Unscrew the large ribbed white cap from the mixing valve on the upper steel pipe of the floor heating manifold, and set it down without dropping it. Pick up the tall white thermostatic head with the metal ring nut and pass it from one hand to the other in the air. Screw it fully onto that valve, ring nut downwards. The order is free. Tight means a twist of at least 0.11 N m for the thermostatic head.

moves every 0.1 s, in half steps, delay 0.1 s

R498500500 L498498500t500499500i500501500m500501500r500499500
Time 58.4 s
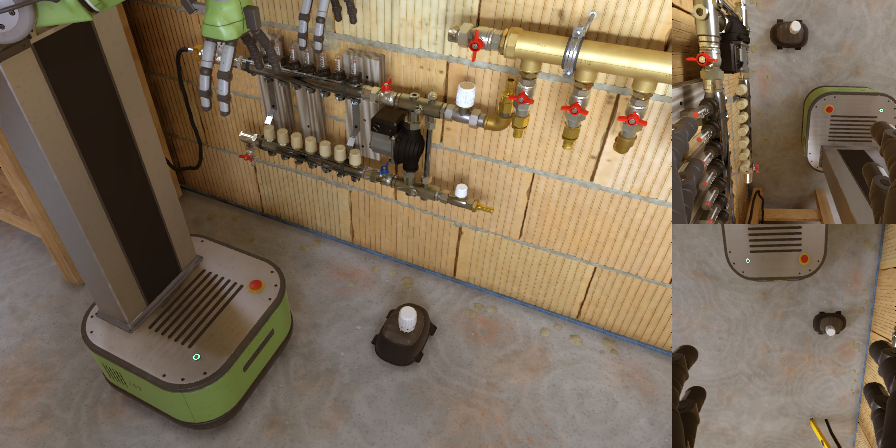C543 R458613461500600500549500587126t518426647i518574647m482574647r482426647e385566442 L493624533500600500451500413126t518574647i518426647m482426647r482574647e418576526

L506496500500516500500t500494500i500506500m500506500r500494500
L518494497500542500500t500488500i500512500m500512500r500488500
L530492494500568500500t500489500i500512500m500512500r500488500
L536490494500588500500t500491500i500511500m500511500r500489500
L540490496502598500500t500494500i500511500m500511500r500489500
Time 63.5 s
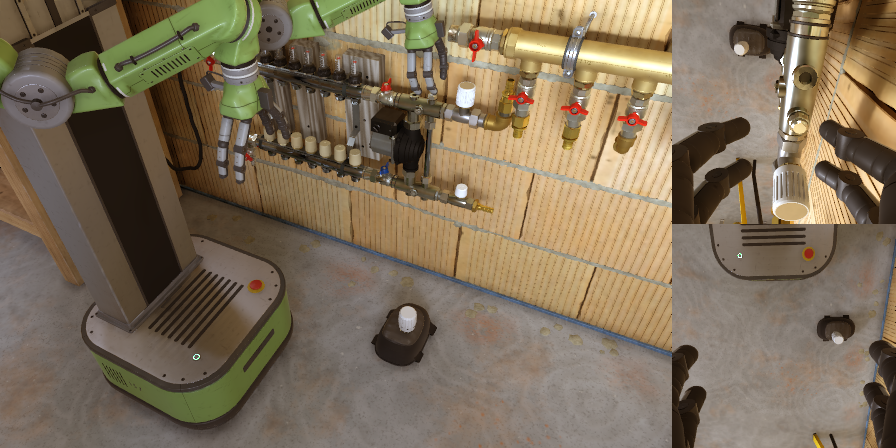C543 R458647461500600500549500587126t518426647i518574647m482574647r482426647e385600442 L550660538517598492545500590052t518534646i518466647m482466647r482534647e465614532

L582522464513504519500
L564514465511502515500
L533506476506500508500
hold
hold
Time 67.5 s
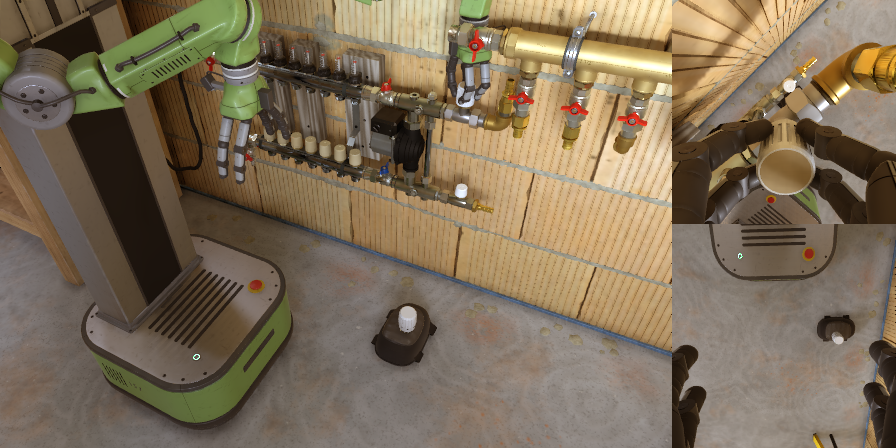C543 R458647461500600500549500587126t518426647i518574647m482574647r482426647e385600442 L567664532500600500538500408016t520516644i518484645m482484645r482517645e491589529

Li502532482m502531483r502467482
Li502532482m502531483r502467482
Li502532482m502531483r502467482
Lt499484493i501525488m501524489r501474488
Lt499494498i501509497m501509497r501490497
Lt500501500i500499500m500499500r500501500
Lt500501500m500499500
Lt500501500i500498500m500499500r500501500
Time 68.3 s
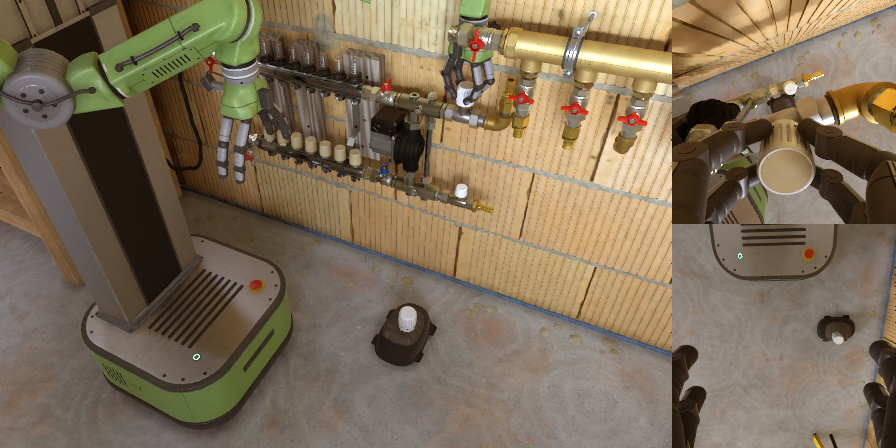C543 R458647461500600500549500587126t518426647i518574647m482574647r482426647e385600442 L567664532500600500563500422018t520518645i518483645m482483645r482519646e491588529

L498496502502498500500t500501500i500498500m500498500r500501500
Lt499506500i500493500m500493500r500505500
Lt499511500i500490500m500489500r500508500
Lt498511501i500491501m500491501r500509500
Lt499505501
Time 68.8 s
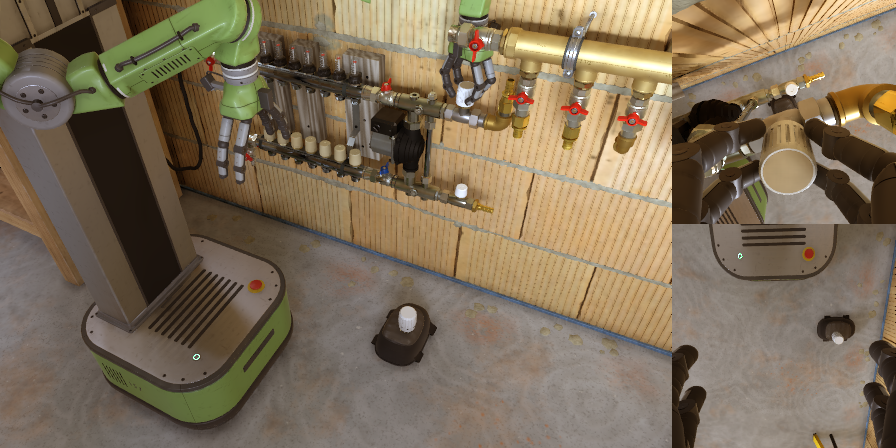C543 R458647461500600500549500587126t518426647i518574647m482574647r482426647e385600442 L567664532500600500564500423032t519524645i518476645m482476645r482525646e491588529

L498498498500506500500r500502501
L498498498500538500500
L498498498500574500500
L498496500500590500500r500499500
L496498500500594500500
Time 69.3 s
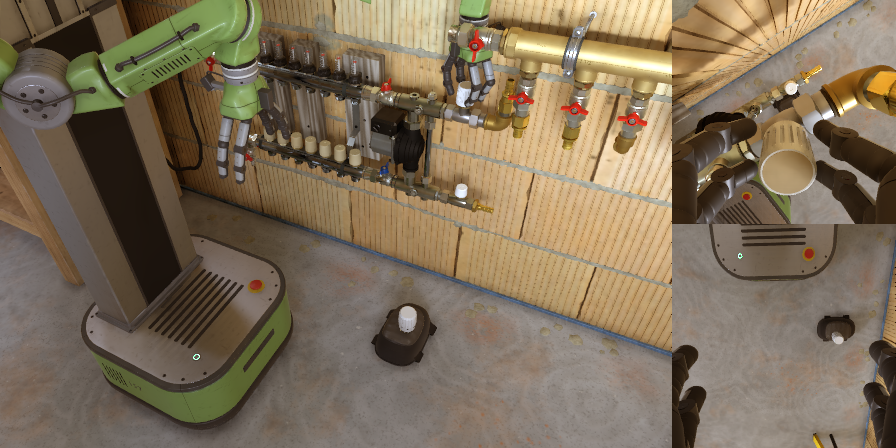C543 R458647461500600500549500587126t518426647i518574647m482574647r482426647e385600442 L567664532500600500540500408042t518529646i518471646m482471646r482530647e491588529

L498496500500594500500
L498498500500594500500
L498496500500594500500
L496498500500594500500
L498498498500594500500
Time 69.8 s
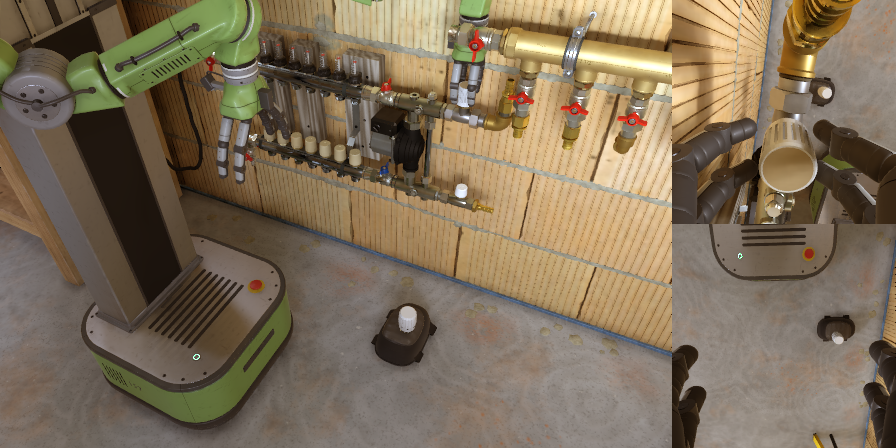C543 R458647461500600500549500587126t518426647i518574647m482574647r482426647e385600442 L567664532500600500456500410042t518529646i518471646m482471646r482530647e491590529

L498498498500588500500e500510500
L498496498500556500500
hold
hold
hold
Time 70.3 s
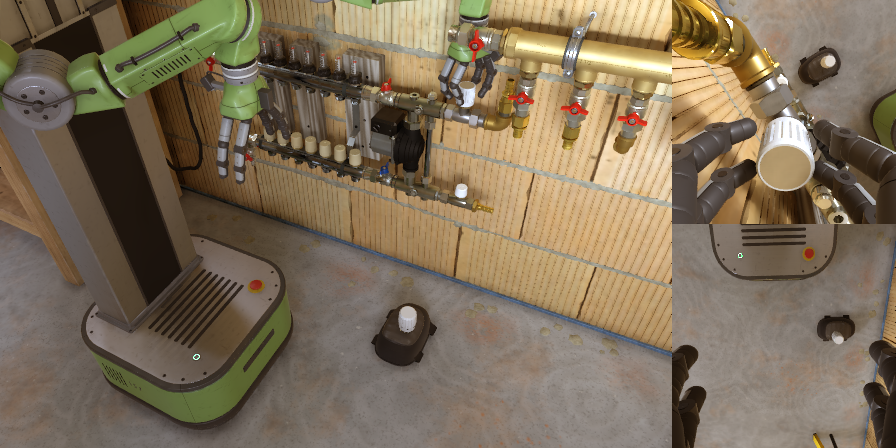C543 R458647461500600500549500587126t518426647i518574647m482574647r482426647e385600442 L567664532500600500413500451042t518529646i518471646m482471646r482530647e491592529

hold
hold
L496498500
L494496500
hold
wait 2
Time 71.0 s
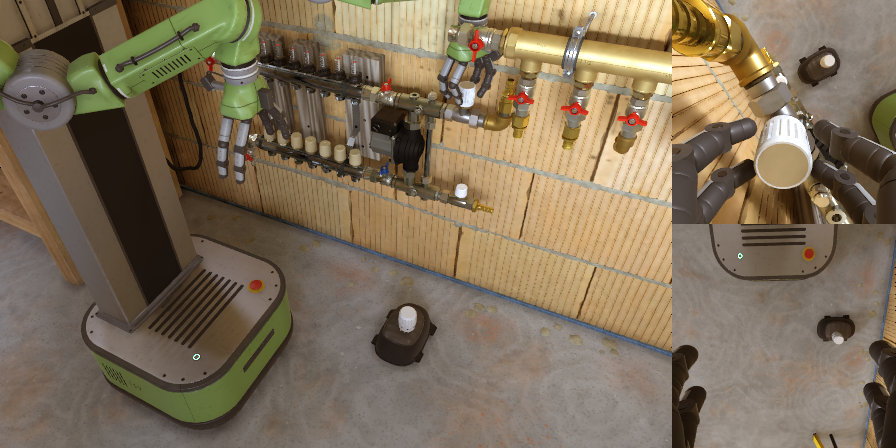C543 R458647461500600500549500587126t518426647i518574647m482574647r482426647e385600442 L567664532500600500413500450042t518529646i518471646m482471646r482530647e490592529

Lt500498500i500502500m500502500r500497500
Lt500492500i500508500m500508500r500491500
Lt500489500i500511500m500511500r500488500
Lt500489500i500511500m500511500r500488500
Lt500498499i500504499m500503499r500496498
Lt500491496i500515494m500512495r500487494
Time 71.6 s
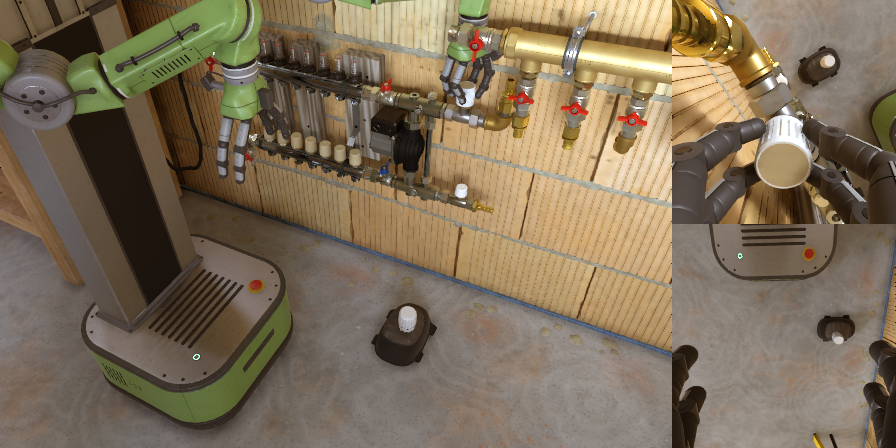C543 R458647461500600500549500587126t518426647i518574647m482574647r482426647e385600442 L567664532500600500413500450026t518521647i518478647m482482646r482518647e490592529

Lt500484492i500525488m500521490r500479489
Lt500484494i500524490m500518492r500482492
L498496498500498498500t500482493i500527488m500518492r500481492
L498492498500484498500r500482492
L498490498500466500500
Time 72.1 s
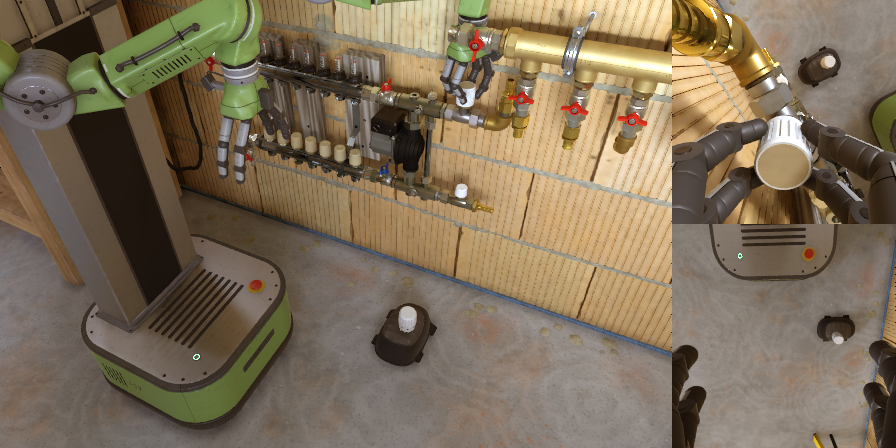C543 R458647461500600500549500587126t518426647i518574647m482574647r482426647e385600442 L567664532500600500414500449023t519519645i518480646m482486644r482513644e490592529

L498490500500436500500t499482492i500528487m500519491r500481491
L498490500500408498500t499479490i500532484m500523489r500477489
L500490500500394498500t499476488i500535481m500526486r500474486
L500490500500392500500t499475488i500536480m500527485r500472485
Re502498500 L500490500500390498500e504494500
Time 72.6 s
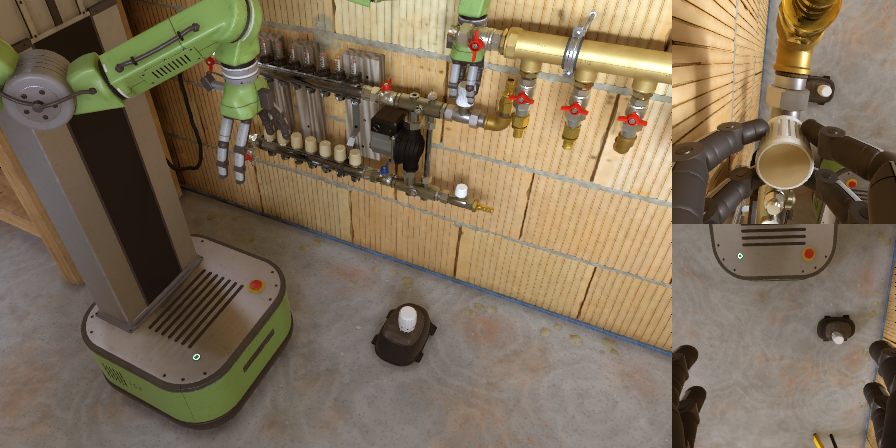C543 R458647461500600500549500587126t518426647i518574647m482574647r482426647e385600442 L567664532500600500471500404023t519520646i518481646m482487644r482513644e490590529

L500490502500392498500e502494500
L500492502500392498500e504492500
L498498500500398500500e504490500
L498500500500436500500
L498500500500476500500
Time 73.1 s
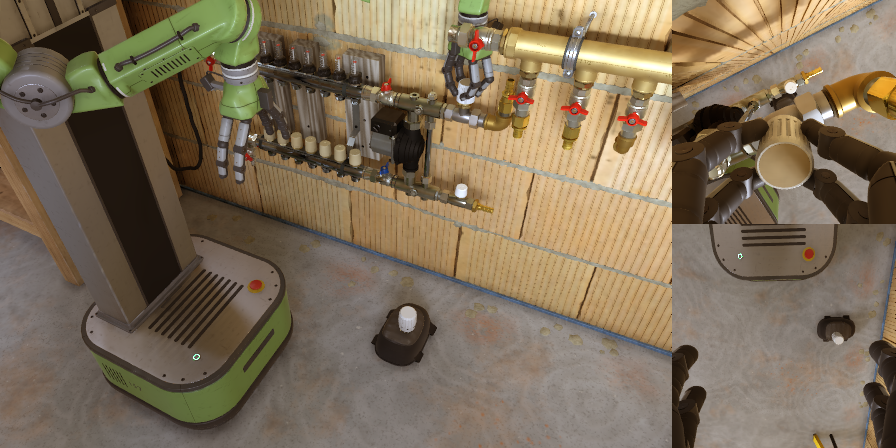C543 R458647461500600500549500587126t518426647i518574647m482574647r482426647e385600442 L567663532500600500561500420023t519519646i518481645m482488644r482512644e491588529

hold
hold
R506500502500498498500t500503500i500498500m500498500r500502500 L486476505502514500500m500525486r500474486
R516502503500496496500t500508500i500492500m500492500r500508500 L469458512502524500500
R522504507498494494500t500512500i500488500m500488500r500512500 L437466521500528500500
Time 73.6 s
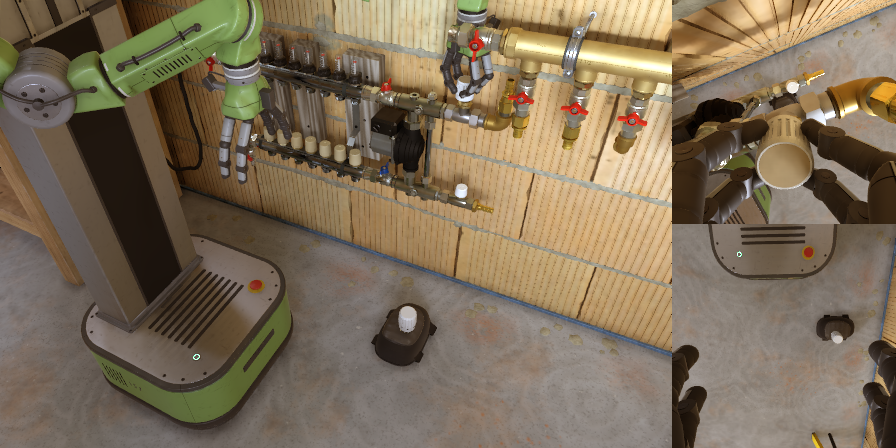C543 R460647462501600500548500588126t518428647i518572647m482572647r482428647e385600442 L566660533500600500559500420023t519519645i518481645m482488644r482512644e490588529

R526504509498492492500t500510500i500489500m500489500r500511500 L405486529500530500500
R533506510497490490500t500508500i500489500m500489500r500511500 L389494532500536500500
R539506510497488488500t500506500i500489500m500489500r500511500 L391494528500544502500
R543508510497488488500t500505500i500489500m500489500r500511500 L408492509500566502500e422532500
R543508512497488490500t500505500i500489500m500489500r500511500e514508505 L429490490500588502500e442528493
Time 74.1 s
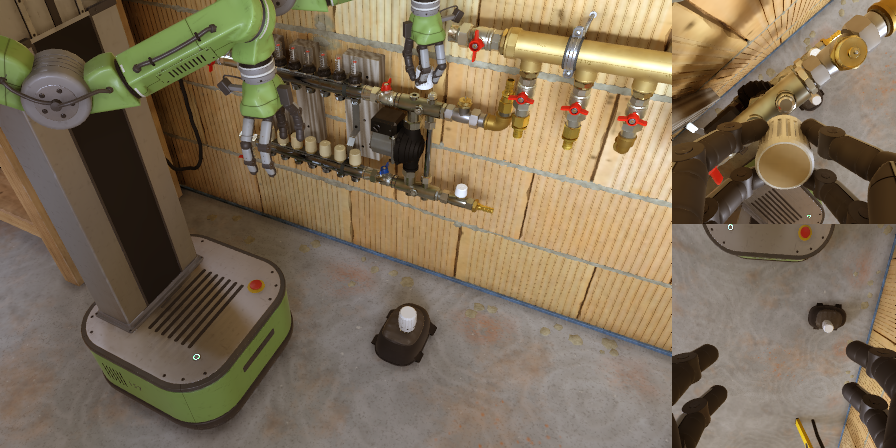C543 R469649464508600498540499592095t518443647i518554647m482554647r482446647e391602444 L541656540501600500529500404023t519519645i518481645m482488644r482512644e466598531

R543508512497488490500t500507500i500496500m500496500r500504500e510498503 L455488474500600504500e465520490
R543506512497490488500t500508500i500496500m500496500r500504500 L472486463502602504500
R543508512497490488500t500503500i500499500m500499500r500501500 L478488459500602502500
R543508512497488488500t500504500i500487499m500487499r500513499 L480486461500602502500
R541506510497488488500t500499500i500499500m500499500r500501500 L480486463500602502500
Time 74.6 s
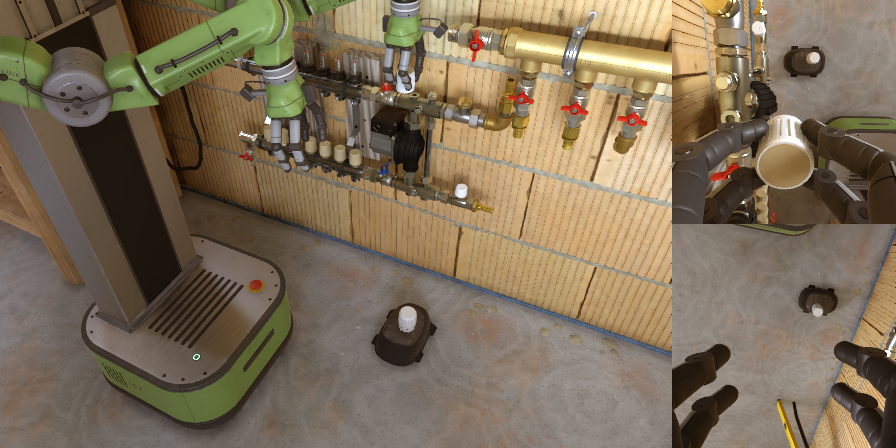C543 R481652468518598497530498595079t518451647i518546647m482546647r482454647e397602446 L532653532501600500442501418023t519519645i518481645m482488644r482512644e456603528

R541508510499488490500t500501500i500499500m500499500r500501500 L482486463500600500500
R541508512499488490500t500503500i500505500m500505500r500495500 L484486467500600500500t499475487i501536480m501525487r501475487
R541506510497488488500 L484486471500600502500
R541508510497488488500 L487486477500598502500
R543508512497490488500 L491486478500600502500
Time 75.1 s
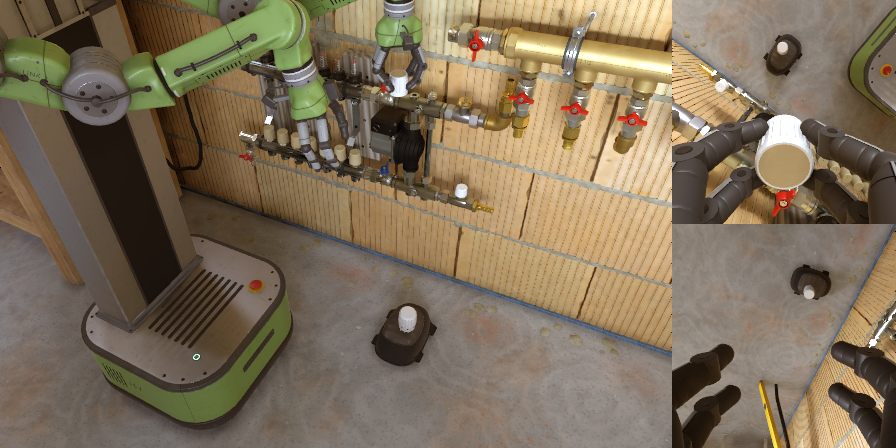C543 R493654471527596497519498598074t518455647i518545647m482545647r482455647e403603448 L528650523500600501400500498022t519519645i518481645m482488644r482512644e453605526

R543506512497490488500 L493488480500600500500
R541506510497488488500 L493486482500600500500
R541508510497488488500 L493486484500600502500i501536479m501525486r501475487
R539508510497488488500 L493486484500600502500i501536479m501525486r501475487e502492496
R537506510499490490500e520504507 L495486484500598500500i501536479m501525486r501475487e498484496
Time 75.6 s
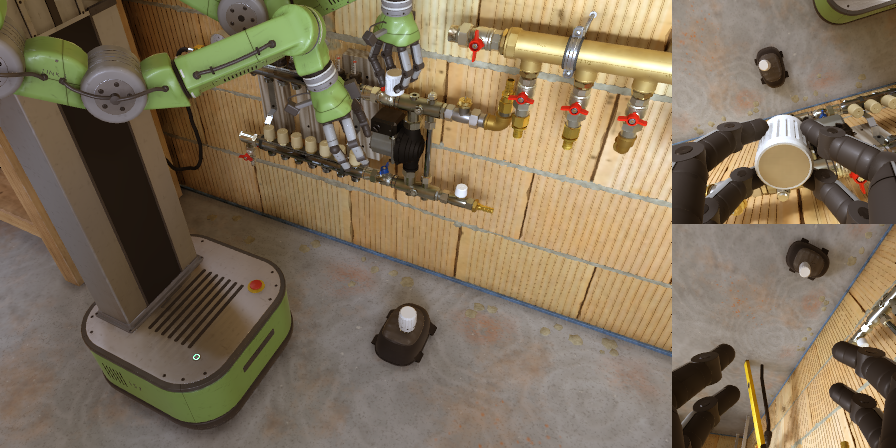C543 R506657474536593498509499600074t518455647i518545647m482545647r482455647e409604451 L527647518500600500439500579022t519519645i518481645m482488644r482512644e453606524

R531504510500492492500e518506505 L493488486500596500500i501536479m501525486r501475487e498482496
R524504507498492492500 L493490488500586500500i501536479m501524487r501475487e498490498
R518502505500494494500 L495490490500568500500i501536479m501524487r501475487e500492498
R508502502 L496494494500538500500i501536479m501524487r501475487
L498496496500514500500t498475487i501536479m502524487r502475487
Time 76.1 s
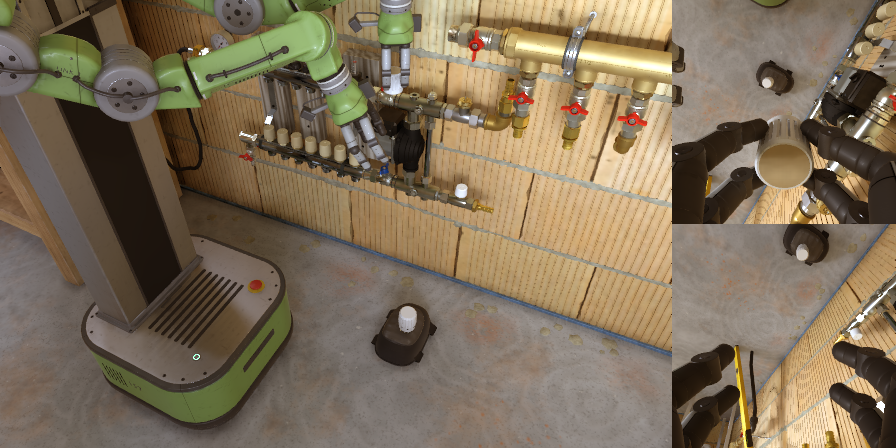C543 R513658476542591499502500600074t518455647i518545647m482545647r482455647e413605452 L526644515500600500509500600022t519519645i518481645m482488644r482512644e452603524

Lt498477489i502533482m502521489r502479490
Lt498482492i502526487m502514494r502486495
Li502527487m502514494r502486495
R498498500 Li502527487m502514494r502486495
Lt499481492i502527487m502514494r502486494
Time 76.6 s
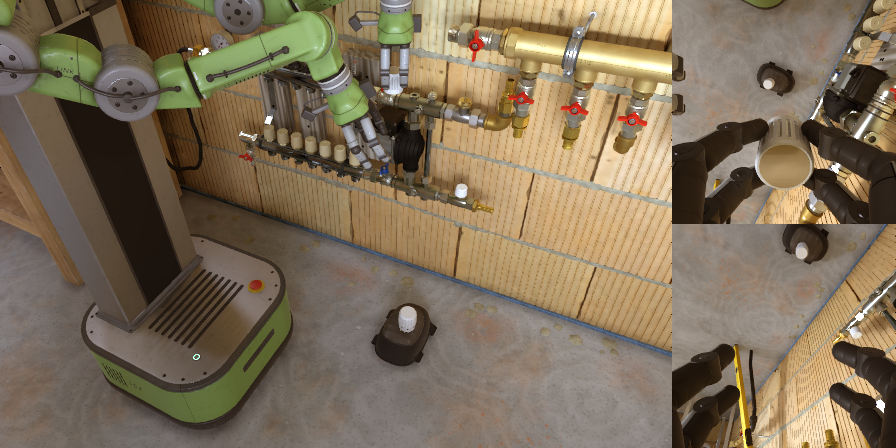C543 R513658476542591500502500600074t518455647i518545647m482545647r482455647e414604452 L526644515500600500512500599023t519520645i518481645m482487644r482513645e452603523

R496496500 Li502527487m502514494r502486494
Li502527487m502514494r502486494
Li502527487m502514494r502486494
Li502527487m502514494r502486494
Li502527487m502514494r502486494
R498500498 L498500500i502527487m502514494r502486494
R498506498e500510500 L498506500i502527487m502514494r502486494e500506500
R498516500e500518500 L498514500i502527487m502514494r502486494e500516500
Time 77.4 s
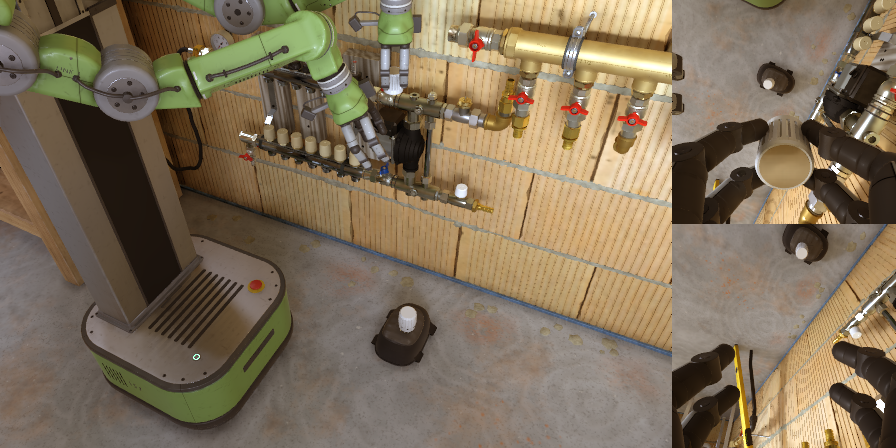C543 R513658476542591500502500600074t518455647i518545647m482545647r482455647e413604452 L526644515500600500512500599023t519520645i518481645m482487644r482513644e452603523

R498524500e500526500 L496524500i502527487m502514494r502486494e500526500
R498532500e500534500 L498532500i502527487m502514494r502486494e502534500
R498540498e500540500 L498540500i502527487m502514494r502486494e502540500
R498548498e500544500 L498546498i502527487m502514494r502486494e500544500
R498550500e500546500 L498550498i502527487m502514494r502486494e500548500
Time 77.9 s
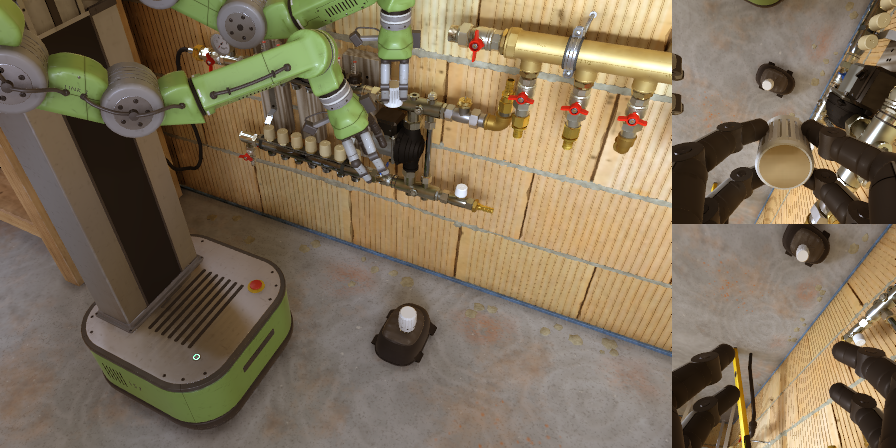C543 R513667476542591500502500600074t518455647i518545647m482545647r482455647e413612452 L526653515500600500512500599023t519520645i518481645m482487644r482513644e452610524

R498548500e500546500 L498548498i502527487m502514494r502486494e500548500
R498544500e500544500 L498544500i502527487m502514494r502486494e500546500
R498542500e500544500 L498540500i502527487m502514494r502486494e500544500
R496542500e500544500 L496540500i502527487m502514494r502486494e502544500
R498542498e500544500 L498540500i502527487m502514494r502486494e502544500
